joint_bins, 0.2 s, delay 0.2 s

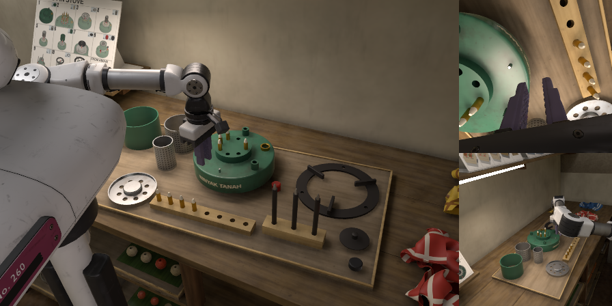R joints -40 108 85 117 72 87 33, 635 -150 141, 0 1 -100, -93 36 0, 19. Torso joints 560. Base. Camera -163 -446 779, 77 22 -60, 23 -97 -5

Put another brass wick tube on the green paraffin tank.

125 127 135 147 136 119 106 45 128 128 128 128
